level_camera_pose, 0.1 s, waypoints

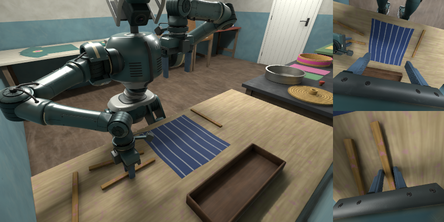R -135 513 423, 1 100 1, 60 0 -80, 27. L 37 219 635, 0 100 0, 80 0 60, 91. Base. Camera 525, 0 52 85, 100 1 0
R466628356501600501560500420027 L509555409500600500580500560091 B500500500

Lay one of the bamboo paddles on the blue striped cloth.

R466628356501600500560500420001 L516566417500600500580500560056
